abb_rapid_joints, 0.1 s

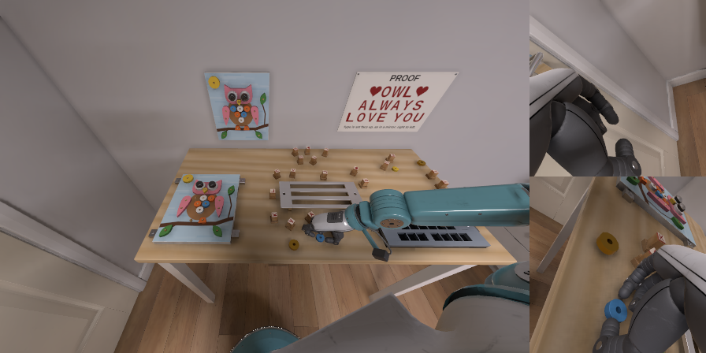R joints 41 87 -72 134 51 -27 10, 329 -268 -2, 0 0 -100, 65 76 0, 16, tips 17 25 106, 17 69 108, 6 43 74. L joints 90 120 -85 136 72 -52 33, 333 470 166, 0 0 -100, -98 -17 0, 12, tips 17 -28 107, 17 -66 108, 7 -44 74. Torso joints 264. Base. Head -20 46. Camera 161 -28 520, 65 -24 -72, -34 -94 0
T_ROB_R: MoveAbsJ [40.9,86.6,-72.2,133.6,51.0,-27.4,9.5], vmax, fine, tool0;
T_ROB_R: g_MoveTo 16.4;
T_ROB_R: Set_thumb [16.9,24.9,106.3];
T_ROB_R: Set_index [16.9,69.3,107.6];
T_ROB_R: Set_middle [6.2,43.3,74.2];
T_ROB_L: MoveAbsJ [90.3,120.2,-84.8,135.9,72.0,-52.4,33.2], vmax, fine, tool0;
T_ROB_L: g_MoveTo 12.0;
T_ROB_L: Set_thumb [17.2,-28.0,106.5];
T_ROB_L: Set_index [17.3,-66.1,108.0];
T_ROB_L: Set_middle [6.7,-43.9,73.8];
Set_torso [264.3];
Set_base [0.0,0.0,0.0];
Set_head [-20.2,45.9];

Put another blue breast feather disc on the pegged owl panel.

T_ROB_R: g_MoveTo 9.7;
T_ROB_R: Set_thumb [17.9,29.9,106.3];
T_ROB_R: Set_index [18.0,64.3,107.6];
T_ROB_R: Set_middle [6.1,43.3,74.3];
T_ROB_L: g_MoveTo 11.4;
T_ROB_L: Set_thumb [17.1,-28.1,106.6];
T_ROB_L: Set_index [17.2,-66.1,107.9];
T_ROB_L: Set_middle [6.7,-43.7,73.2];
Set_base [0.0,-0.1,0.0];
Set_head [-20.1,45.9];
